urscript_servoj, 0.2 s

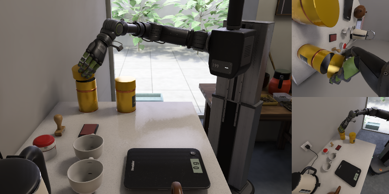R joints 109 58 80 73 -90 -49 -61, 663 -305 178, 55 -50 -67, 53 83 -18, 80, tips 16 1 114, 24 97 111, 6 98 114, -11 90 112, -29 91 94. Torso joints 780. Camera 1154 532 453, -65 -65 -39, -71 70 0
servoj([1.8979, 1.0150, 1.3941, 1.2726, -1.5639, -0.8529, -1.0666])
rq_move(11)
set_thumb([0.016, 0.001, 0.114])
set_index([0.024, 0.097, 0.111])
set_middle([0.006, 0.098, 0.114])
set_ring([-0.011, 0.090, 0.112])
set_little([-0.029, 0.091, 0.094])
set_torso([0.780])

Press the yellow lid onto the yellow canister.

rq_move(57)
set_thumb([0.019, 0.036, 0.112])
set_index([0.023, 0.086, 0.113])
set_middle([0.006, 0.085, 0.114])
set_ring([-0.011, 0.093, 0.112])
set_little([-0.029, 0.092, 0.094])
